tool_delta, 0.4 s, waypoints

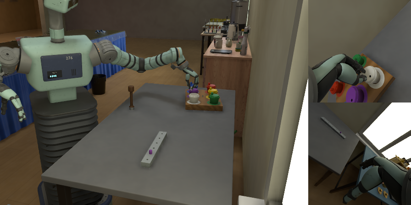R -474 360 841, 0 100 0, 88 0 -47, 81, tips 13 -10 103, 18 89 104, 3 90 105. L 210 454 1460, 0 100 0, -97 0 25, 4, tips 12 -30 105, 20 -46 105, 5 -47 106. Base. Camera 575, 0 35 94, 100 0 0

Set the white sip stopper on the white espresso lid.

R499500500t500500500i500500500m500500500 L502501500500500499496t499489496i499505498m500507497 B500500500
